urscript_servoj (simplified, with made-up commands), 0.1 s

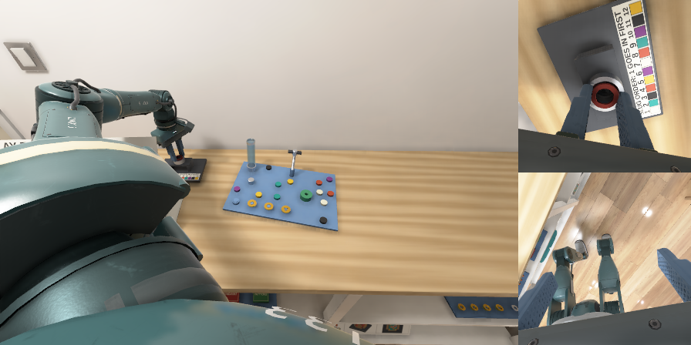R joints 136 46 -106 109 -55 97 -119, 372 -188 396, 0 0 -100, 0 -100 0, 110. L joints 85 85 -112 51 -72 69 -112, 308 722 75, 0 0 -100, -97 -26 0, 27. Torso joints 401. Base. Head 46 42. Camera 87 60 555, 52 54 -67, 72 -69 0
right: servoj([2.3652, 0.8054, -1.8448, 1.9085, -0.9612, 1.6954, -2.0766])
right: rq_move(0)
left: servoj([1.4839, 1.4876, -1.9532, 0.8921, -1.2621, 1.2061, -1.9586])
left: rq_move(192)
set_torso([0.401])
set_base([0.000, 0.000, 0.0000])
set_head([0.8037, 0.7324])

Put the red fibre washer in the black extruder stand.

left: servoj([1.4808, 1.4855, -1.9538, 0.8896, -1.2584, 1.2040, -1.9603])
left: rq_move(156)
set_base([0.000, 0.000, -0.0002])
set_head([0.8026, 0.7325])
